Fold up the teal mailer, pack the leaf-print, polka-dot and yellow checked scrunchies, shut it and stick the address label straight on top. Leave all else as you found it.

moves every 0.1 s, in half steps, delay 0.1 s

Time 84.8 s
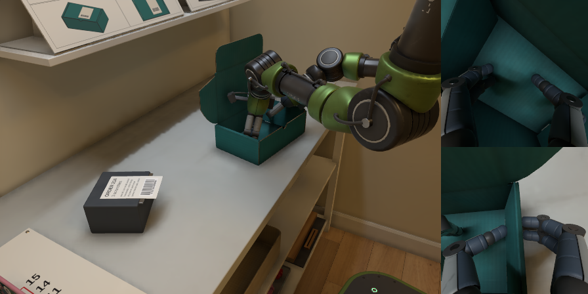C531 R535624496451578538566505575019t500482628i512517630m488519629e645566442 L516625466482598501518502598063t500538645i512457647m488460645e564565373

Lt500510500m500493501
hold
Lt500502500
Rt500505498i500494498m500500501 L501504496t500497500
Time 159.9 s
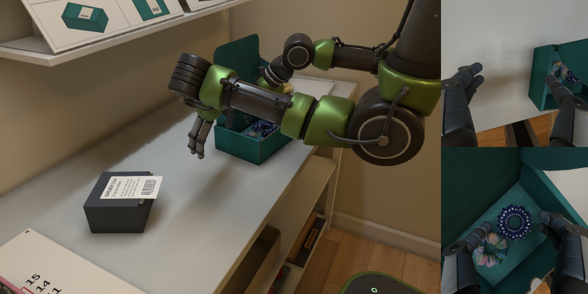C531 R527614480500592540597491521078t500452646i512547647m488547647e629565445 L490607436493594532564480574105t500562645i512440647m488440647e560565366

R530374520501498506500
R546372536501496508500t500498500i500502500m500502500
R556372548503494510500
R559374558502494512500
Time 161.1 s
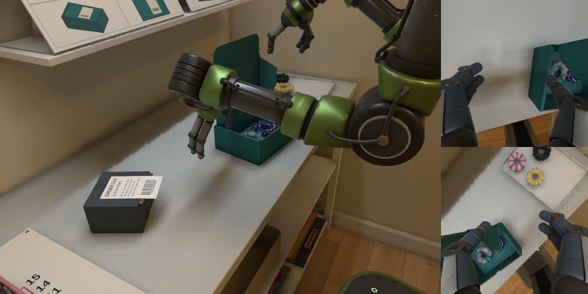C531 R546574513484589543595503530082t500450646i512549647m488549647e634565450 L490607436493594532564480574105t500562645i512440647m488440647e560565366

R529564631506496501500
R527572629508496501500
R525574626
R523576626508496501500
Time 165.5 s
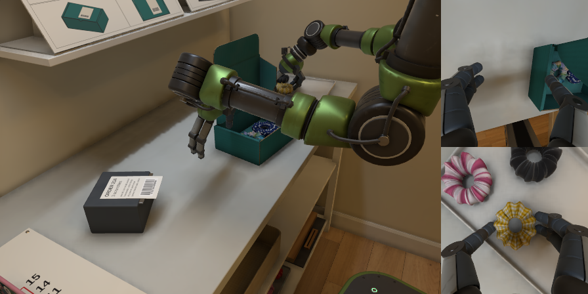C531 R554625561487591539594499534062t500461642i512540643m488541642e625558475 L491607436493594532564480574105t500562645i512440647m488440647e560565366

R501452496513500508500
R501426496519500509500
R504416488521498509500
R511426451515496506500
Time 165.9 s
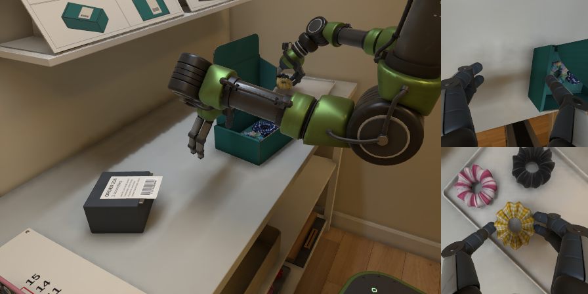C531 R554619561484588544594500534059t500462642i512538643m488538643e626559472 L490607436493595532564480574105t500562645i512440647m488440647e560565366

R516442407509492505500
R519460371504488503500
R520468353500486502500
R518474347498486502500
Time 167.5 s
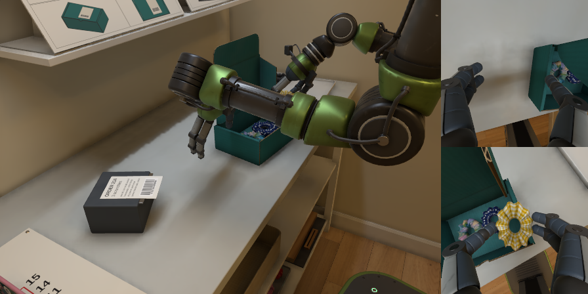C531 R540603483474588540584501554054t500464641i512536642m488535642e652566440 L491607436493594532564480574105t500562645i512440647m488440647e560565366

R381490428495492495500
R412518452t500505499
R449548473496496497500
R481574489
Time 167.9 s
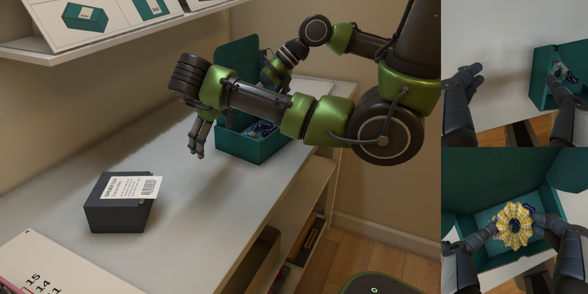C531 R523603473475589537582500557053t500465641i512535642m488535642e637566444 L490607436493594532564480574105t500562645i512440647m488440647e560565366

R497582496i500496499
R502576498t500504499m500497499
R502562498
R502540500
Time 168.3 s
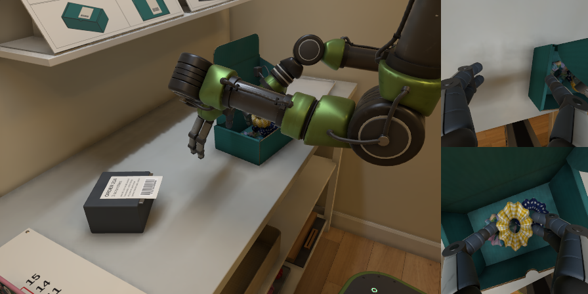C531 R522615472475590536582500558053t500465641i512535642m488535642e635565444 L491607436493594532564480574105t500562645i512440647m488440647e560565366

hold
Rt500504499
hold
Ri500497499
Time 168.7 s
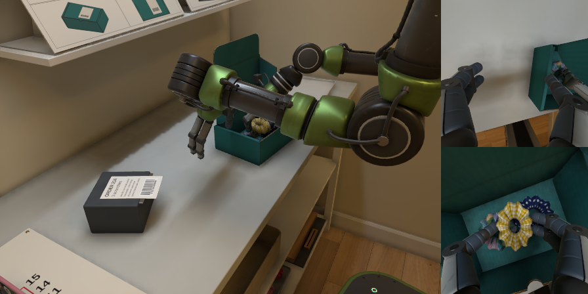C531 R522618472475590536582500558052t500465640i512535642m488535642e635565444 L490607436493594532564480574105t500562645i512440647m488440647e560565366

hold
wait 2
Rt500502499i500498499m500499499
R502496498t500499500i500500501m500500501
R502494498t500498503i500502503m500501503
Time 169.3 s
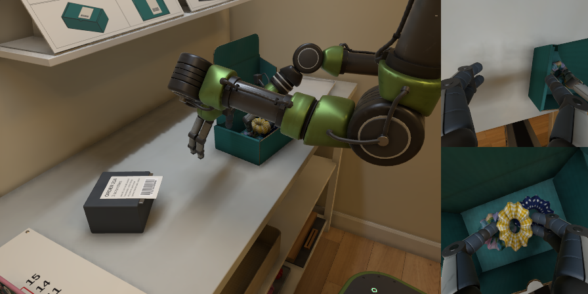C531 R522618472475590536582500558052t500466640i512535641m488535641e635565444 L490607436493594532564480574105t500562645i512440647m488440647e560565366

Rt500497505i500503505m500503505
R502494500t500497506i500504505m500504505
R502492500t500493504i500506503m500507503
R502478500t500492501i500507501m500508501
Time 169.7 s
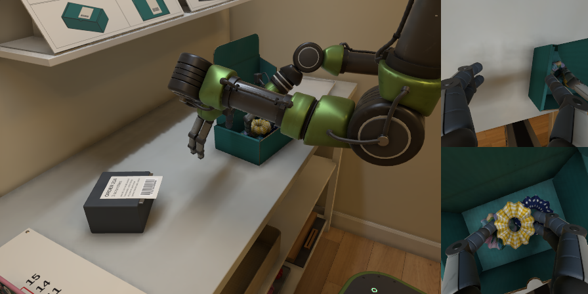C531 R522618472475590536582500558060t500462645i512539646m488538646e635565444 L490607436493594532564480574105t500562645i512440647m488440647e560565366

R502458500t500492500i500506500m500508500
R502428500i500505500
R502404500502498500500t500502495i500496494m500496494
R500402500510488497500t500504495i500495495m500492492
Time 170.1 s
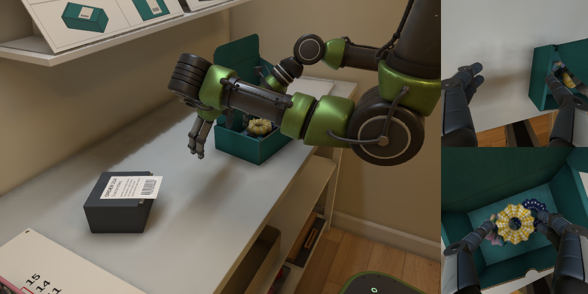C531 R522611472475590536582500558075t500453646i512546647m488546647e635565444 L490607436493594532564480574105t500562645i512440647m488440647e560565366

R498414500521478493500t500506494i500494494m500494495
R498428500530468488500t500505493i500495493m500495493
R498436502534464486500t500504498i500498500m500499500
R498438502534462486500t500512498i500492499m500491498
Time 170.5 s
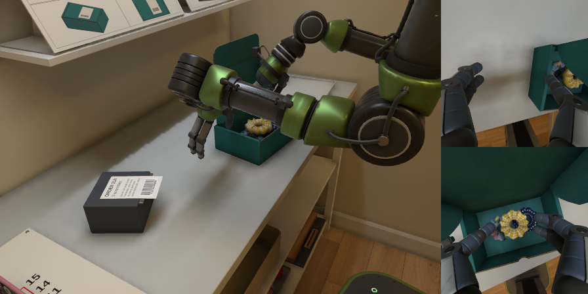C531 R522598472474587542575491566060t500461638i512537639m488537639e633565444 L490607436493594532564480574105t500562645i512440647m488440647e560565366

R496438503534462486500t500503499i500498499m500498499
R496438501534462486500t500511496i500492496m500492497
R496440503536462485500t500514494i500489496m500489497
R497440504536462487500t500498500i500502500m500502500
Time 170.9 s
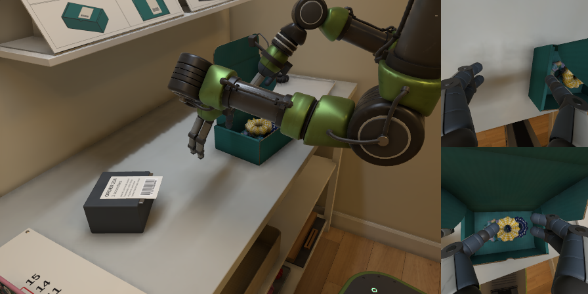C531 R521589473470580552559473576045t500469636i512532637m488531637e630565445 L490607436493594532564480574105t500562645i512440647m488440647e560565366

R497440504536462487500t500491500i500506499m500506499
R497442504534462486500m500509500
R496442503534462484500
R495444505534462484500
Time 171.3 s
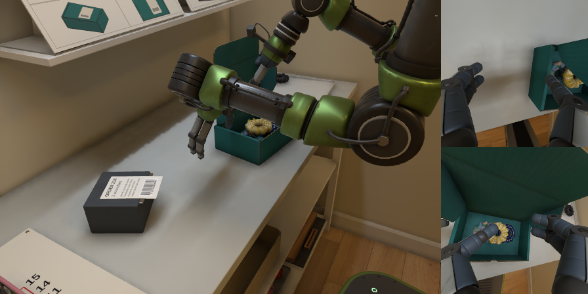C531 R520580474464572560540454579053t500464635i512535636m488535636e627564444 L490607436493594532564480574105t500562645i512440647m488440647e560565366

R495444505534462484500
R493448505534462486500
R493448507534462486500
R491450509534462486500
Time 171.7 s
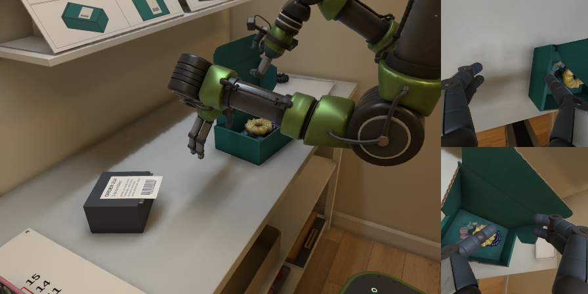C531 R518571475457564564520438576055t500463635i512536636m488536636e623563444 L490607436493594532564480574105t500562645i512440647m488440647e560565366

R488454513534462484500
R486458514536460485500
R484464516534460484500
R481470518534460484500
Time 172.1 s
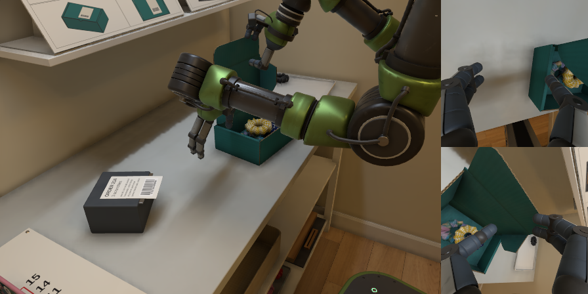C531 R516564477448556565500424565055t500463635i512536636m488536636e620562444 L490607436493594532564480574105t500562645i512440647m488440647e560565366

R479478521534462484500
R477486523534462484500
R477494523534462484500
R477504523532460484500
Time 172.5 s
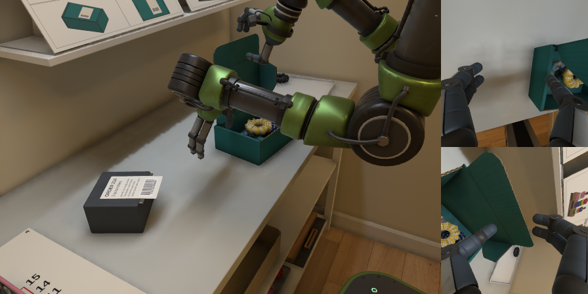C531 R512561480439549563481414548055t500463635i512536636m488536636e618562445 L490607436493594532564480574105t500562645i512440647m488440647e560565366

R479512521532462486500
R484512516524472489500
hold
hold
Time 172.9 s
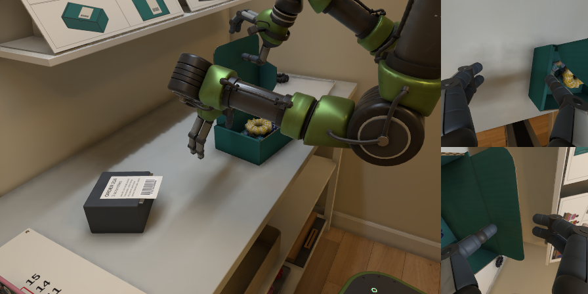C531 R508563483432544558467410530055t500463635i512536636m488536636e617562446 L490607436493594532564480574105t500562645i512440647m488440647e560565366

hold
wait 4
R504498503
hold
hold
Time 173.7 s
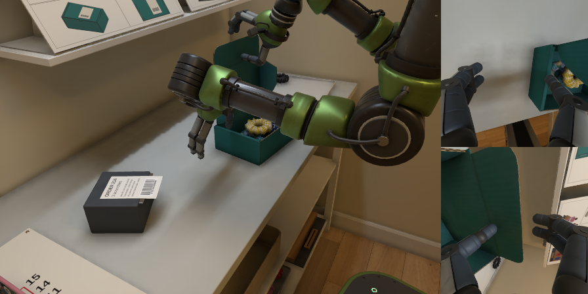C531 R508563483431544558466410528055t500463635i512536636m488536636e617561446 L490607436493594532564480574105t500562645i512440647m488440647e560565366

hold
hold
R504506499503500504500 L500510514500504500500
R504514499505500507500 L499522526500508500500
R504522499509498511500 L498530528
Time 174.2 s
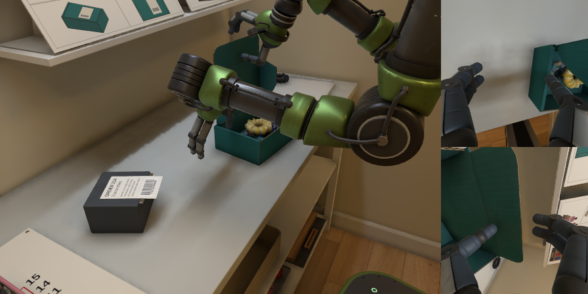C531 R508563483431543558467410528055t500463635i512536636m488536636e617562446 L490608437493594532564480574105t500562645i512440647m488440647e560565366

R502524498509498511500 L499530522
R504524499511498512500 L501528510
R504524497510500513500 L501524504
R506522497517500520500 L502518500
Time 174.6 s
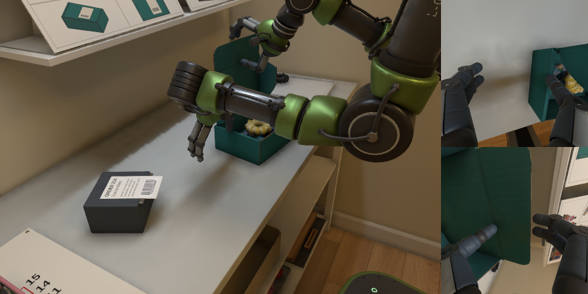C531 R508567483428536559472407523055t500463635i512536636m488536636e622563445 L490612440494594532566479572106t500563645i512440647m488440647e558565368

R509522495522500529500
R511522493528500534500 Lt500497501
R513522492529500538500
R515522490531500538500 Lt500496502
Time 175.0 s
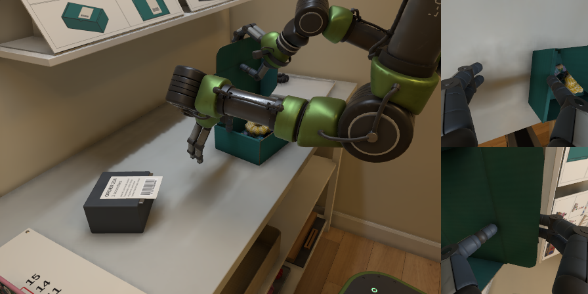C531 R509569483425519563485402512056t500464635i512537636m488537636e630565443 L490613440495594534566477572108t500565645i512440647m488440647e557565368

R517526490533500541500t500499500 Lt500495502
R518528488533500541500i500497500
R518534488533500541500t500497501m500496499 Lt500494502
R520542487531498536500i500494499m500494498
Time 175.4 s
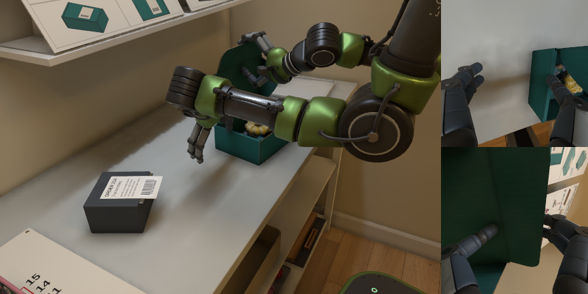C531 R511571481424493564506400495058t500465634i512541637m488541637e640566442 L490613440495594535566477572108t500564645i512440647m488440647e557565368

R522550483528498534500t500496501i500493499m500493498
R527558479523498527500t500496501i500492499m500492499 Lt500493502
R529562476515498520500i500493499
R532564474503498504500t500499500m500493499 Lt500493501
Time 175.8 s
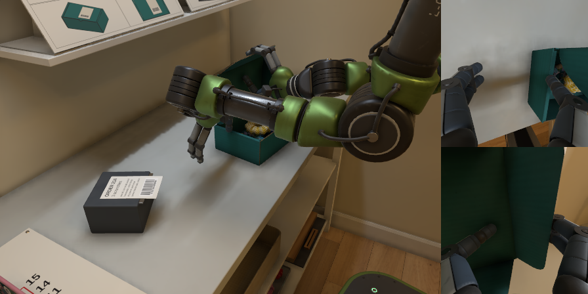C531 R515577478427471561522404481059t500462635i512538636m488538636e645566442 L490612440496594535566477571107t500563645i512440647m488440647e557565368

R534564474493498491500t500501500i500493499m500493499
R533562476486500482500i500493499m500493499 Lt500493501
R531556478483500478500i500493499m500493499
R522542485486502482500t500501500m500493499 Lt500493502
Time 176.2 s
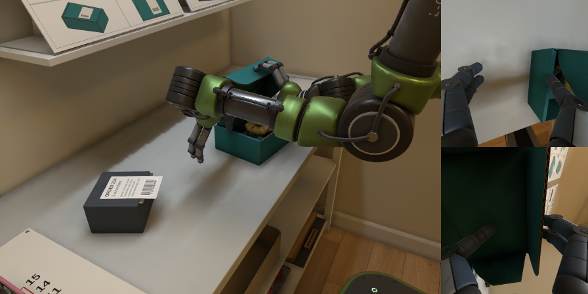C531 R519586474425475561520403484058t500462635i512537636m488537636e648566442 L490613440496594535566477571106t500563645i512440647m488440647e557565368

Lt500492502
R502504502497502496500i500494499
R493484509500500500500
R483460518503500504500
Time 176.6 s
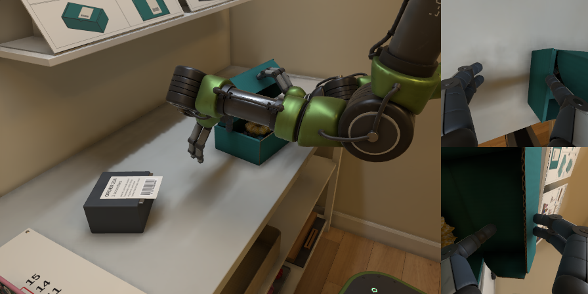C531 R521590472424482562514402488056t500463635i512535636m488535636e650566442 L490613440496594535566477571106t500563645i512440647m488440647e557565368

R477442523505500507500
R474432525500502500500 Lt500491502
R476428525493502491500i500498499m500498500
R481430520485502480500m500499500
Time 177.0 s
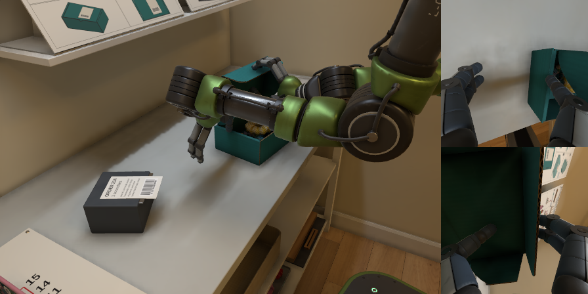C531 R518582475424480562516402487052t500463635i512532636m488532635e649566442 L490613440496594535566476571106t500563645i512440647m488440647e557565368

R488438511479500475500i500501500m500501501
R512452489481500479500i500504501m500504501
R538468473488496486500t500496505i500508506m500508506 Lt500490503
R569482481495484489500t500489510i500516511m500516510
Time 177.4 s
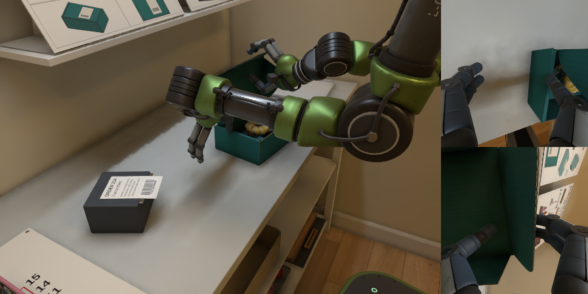C531 R517573476423494564504400497054t500463635i512533636m488533636e646566442 L490613440496594535566476571106t500563645i512440647m488440647e557565368

R592488506501470490500t500482510i500522510m500522510
R605494532505460491500t500476506i500521506m500521506
R605498544505454491500t500480502i500518502m500518502
R596502551507452491500t500485500i500515500m500514500 Lt500490502
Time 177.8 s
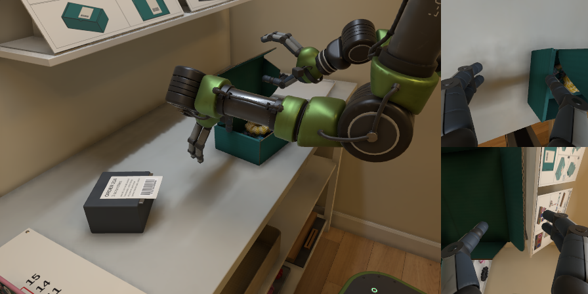C531 R530572477414499552499400497098t500441646i512557647m488557647e660565441 L490612440496594535566476571106t500563646i512440647m488440647e557565368

R583506558507450491500 Lt500490502
R564508563509450493500
R545510569509448495500
R524510574508448497500m500501500
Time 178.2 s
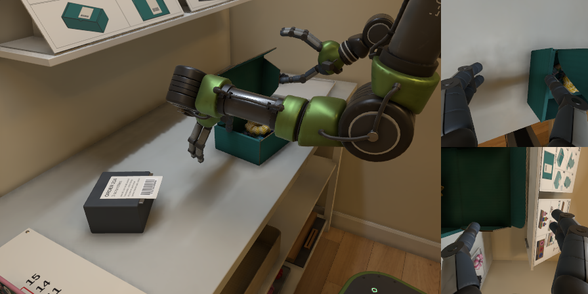C531 R542573485404503528495400493121t500430645i512569647m488568647e672562431 L490612440496594535566476571105t500562646i512440647m488440647e557565368

R506510579510448497500
R487512581510448497500
R471514581512448498500 Lt500490501
R457518577512448498500
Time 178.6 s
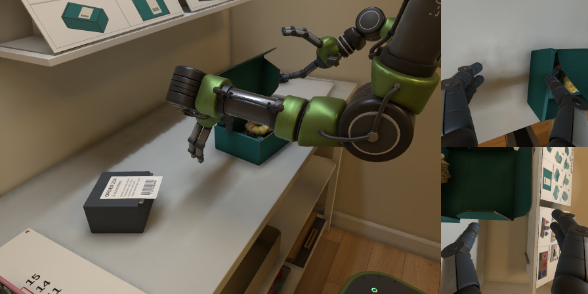C531 R543575496400504502496401487121t500430645i512569647m488569647e659564429 L490612440496594535566476571105t500562646i512440647m488440647e557565368

R446520571512448498500
R435522564514450498500
R428524555514450498500
R422526542514450498500
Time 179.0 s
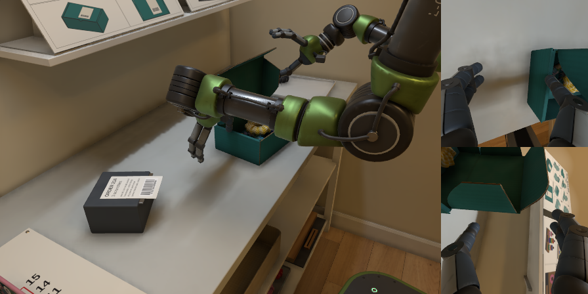C531 R535579506403506475499402480121t500430645i512569647m488569647e643566446 L490612440496594535566476571105t500562645i512440647m488440647e557565368

R419530532514450498500
R417532519516452498500
R416534507516452500500
R418536493518452500500
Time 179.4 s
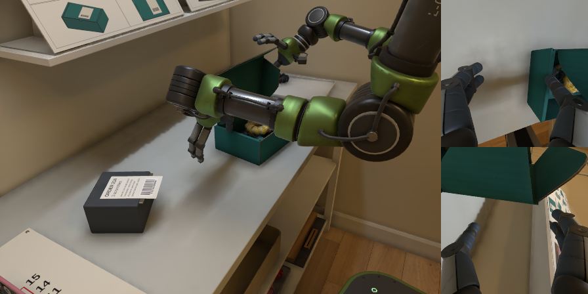C531 R523583511413509452505404473121t500430645i512569647m488569647e628562464 L490612440496594535566476571105t500562645i512440647m488440647e557565368

R422538481518452500500
R427544470520452501500
R431546460520452501500 Lt500491503
R436548451520454503500
